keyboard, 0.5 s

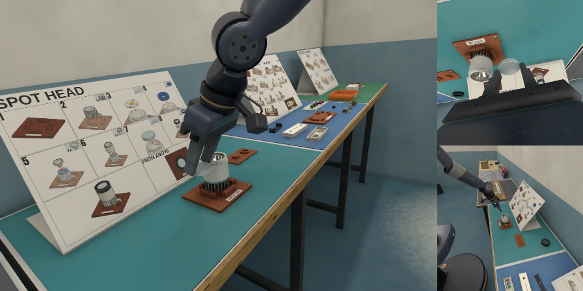R -53 193 438, -36 91 21, -51 -1 -86, 43. Base. Camera 308, -3 35 94, 100 8 0

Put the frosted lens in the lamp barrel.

> d21 r5 w69 e2 x10
